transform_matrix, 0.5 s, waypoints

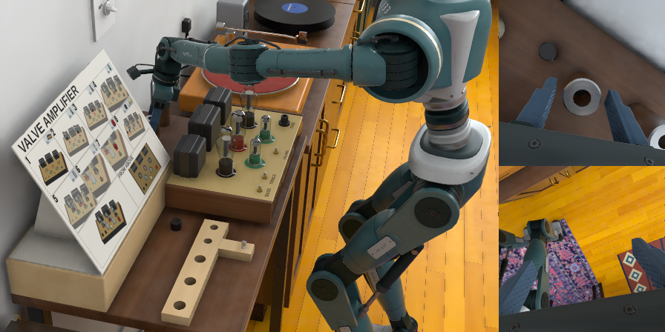R 244 -409 1072, 0 0 -100, 0 -100 0, 110. L 659 183 828, 23 14 -96, 51 -86 0, 56. Base. Camera -240 1680 1848, 32 -77 -55, -91 -41 4
right matrix: 1.000 0.001 0.000 0.244 0.001 -1.000 0.000 -0.409 0.000 0.000 -1.000 1.072; gripper: 0.110
left matrix: 0.825 0.515 0.232 0.659 0.494 -0.857 0.143 0.183 0.273 -0.003 -0.962 0.828; gripper: 0.056
base: 0.000 0.000 0.000

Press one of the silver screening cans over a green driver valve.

right matrix: 1.000 0.001 0.000 0.243 0.001 -1.000 0.000 -0.409 0.000 0.000 -1.000 1.072
left matrix: 0.824 0.514 0.236 0.660 0.494 -0.858 0.143 0.183 0.276 -0.001 -0.961 0.816
